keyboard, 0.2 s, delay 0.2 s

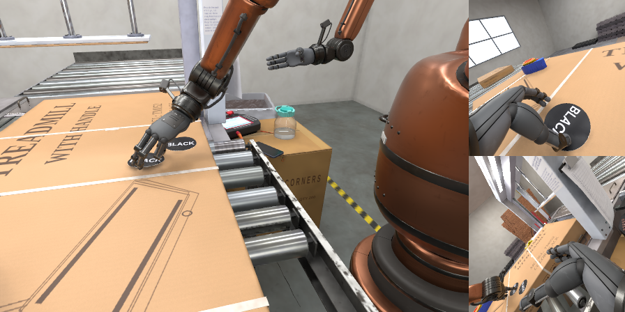R 148 123 891, -60 -2 -80, -77 26 58, 81, tips 13 -10 103, 18 89 104, 3 90 105, -11 90 102. L -185 269 518, -48 88 -2, 26 17 95, 64, tips 14 2 104, 20 -75 105, 5 -75 105, -8 -34 55. Camera 1161, -1 46 89, 100 1 0

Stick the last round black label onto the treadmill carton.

L> a16 r2 s17 thumb -1 -2 1
